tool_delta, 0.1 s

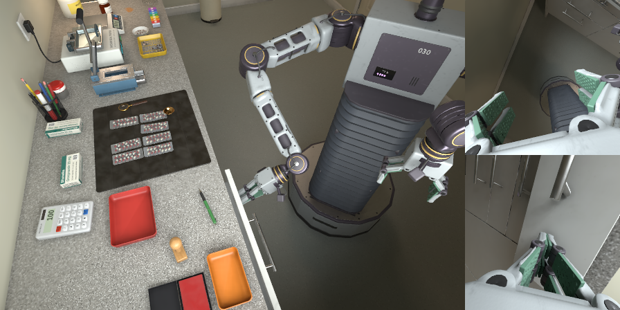R 23 904 525, -82 51 -26, -48 -86 -17, 0. L 451 658 415, 0 100 0, -88 0 47, 112. Camera 940, -1 78 62, 100 1 0

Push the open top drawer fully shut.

R499509516499499501500 L500500500500500500500
